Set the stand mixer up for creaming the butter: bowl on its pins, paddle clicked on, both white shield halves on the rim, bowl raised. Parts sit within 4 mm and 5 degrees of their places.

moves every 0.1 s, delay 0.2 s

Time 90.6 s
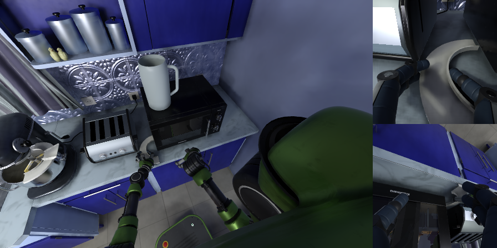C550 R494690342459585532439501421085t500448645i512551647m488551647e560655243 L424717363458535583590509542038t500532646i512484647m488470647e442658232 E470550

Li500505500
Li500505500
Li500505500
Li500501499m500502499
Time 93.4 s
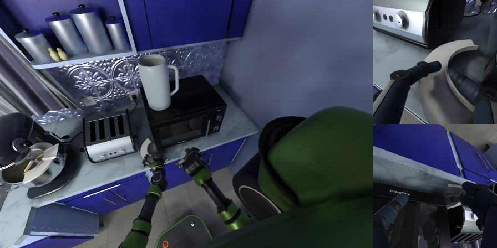C550 R494691342459585532439500421085t500448645i512551647m488551647e560655243 L434711353428535559566510575025t500528645i512501643m488470647e448659227 E470550

hold
hold
hold
E501500
E515498
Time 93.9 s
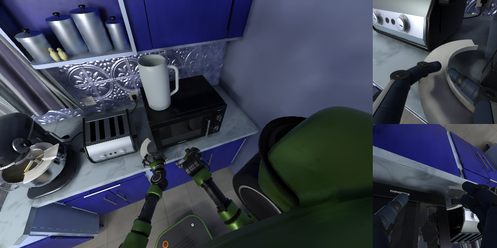C550 R494691342459585532439500421085t500448645i512551647m488551647e560655243 L434710353428535559566510575025t500528645i512501643m488470647e448659227 E470550

E543495
E578490
E609487
E629484
E632484
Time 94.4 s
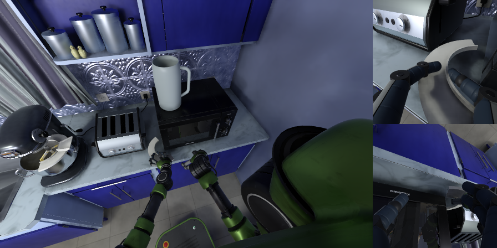C549 R509691342464585538429500430085t500448645i512551647m488551647e561655235 L451710360436535568575510565025t500528645i512501643m488470647e448659233 E478549

E619485
E590489
E554493
hold
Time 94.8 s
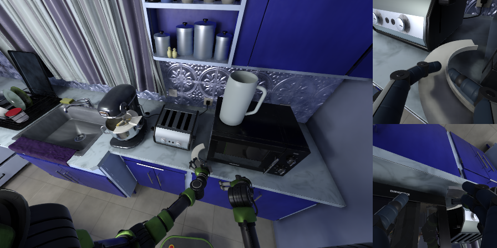C546 R564692320488585551403500475085t500448645i512551647m488551647e555656202 L523711366479535591598510519025t500528645i512501643m488470647e456661258 E508545

hold
hold
hold
hold
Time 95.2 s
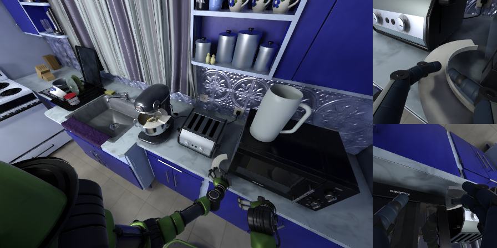C544 R580693306497585552400500494085t500448645i512551647m488551647e549657192 L548712359496535593600510500025t500528645i512501643m488470647e462661265 E518544

hold
L498499496500498500500
R499499499500501500500 L496498492500497500500
R500499499 L493497484501493500500
R500499499500502500500 L490497476501491500500
R500499499500503500500 L487496469501487500500
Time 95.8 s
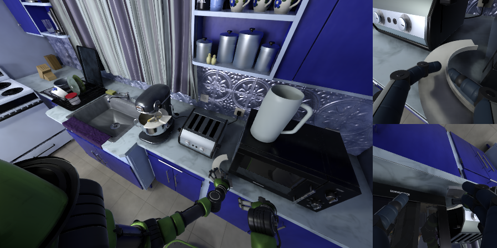C544 R580693306497585552400500494085t500448645i512551647m488551647e549657192 L548712357495535593600510502025t500528645i512501643m488470647e463661265 E519544

R500499499500504500500 L485496464501485500500
R500499499500505500500 L483495462501484500500
R500499499500506500500 L482495460501484500500
R500498499500507500500 L482495461501484500500
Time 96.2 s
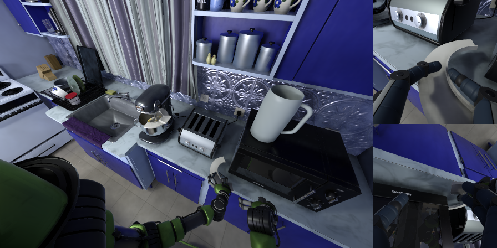C544 R580693306499585552400500497085t500448645i512551647m488551647e550657192 L544711348482535592598510515025t500528645i512501643m488470647e461662263 E519544

R500498499500508500500 L480495462500484500500
R500498499500508500500 L474495466500487500500
R500499500500509500500 L465494471
R499499499500509500500 L452492479501499500500
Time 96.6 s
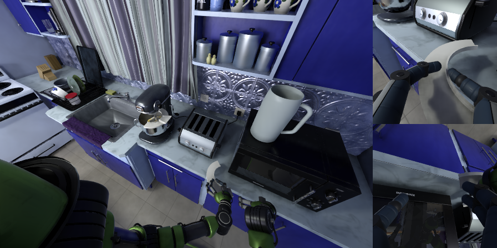C544 R581692306503585552400500505085t500448645i512551647m488551647e551657193 L538709336467534588595510531025t500528645i512501643m488470647e460662261 E519544

R498499499500509500500 L441490486501504500500
R497499499500509500500 L432487491501508500500
R497500499500508499500 L427485493500510500500
R497500499500508499500 L425483493500511501500
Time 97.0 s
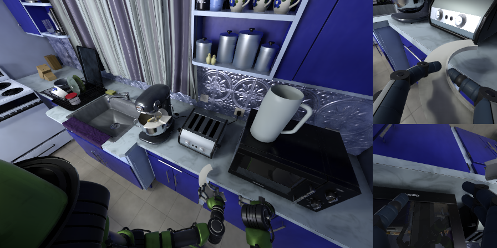C544 R581692306507585552401500514085t500448645i512551647m488551647e552658195 L524707330466534588594510533025t500528645i512501643m488470647e448662257 E519544

R498500499500507499500 L425481492501511501500
R498500499500506500500 L426478490501510500500
R498500499500505500500 L428477488501509500500
R499500499500504500500 L434477487501507500500
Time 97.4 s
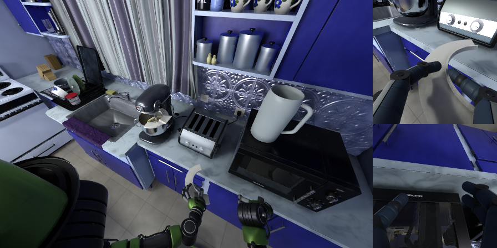C544 R581692306513585551403501523085t500448645i512551647m488551647e554659196 L502702328476534591597510522025t500528645i512501643m488470647e422658249 E519544

R499500499500504500500 L441478486501505501500
L455482488501503501500
L468486491
R500500500500501500500 L482492495500501500500
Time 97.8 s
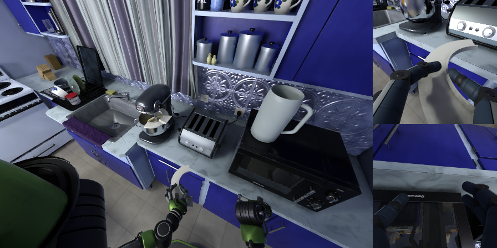C544 R581692306515585550404501527085t500448645i512551647m488551647e555659198 L481695324483534593598510514025t500528645i512501643m488470647e403646234 E519544

hold
hold
hold
hold
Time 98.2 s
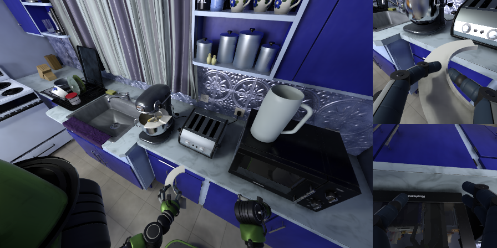C544 R580692306515585550404501528085t500448645i512551647m488551647e555659198 L475693323484534593599510513025t500528645i512501643m488470647e400640225 E519544

hold
hold
hold
R501500499 L501500500
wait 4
B503505502
B509515506
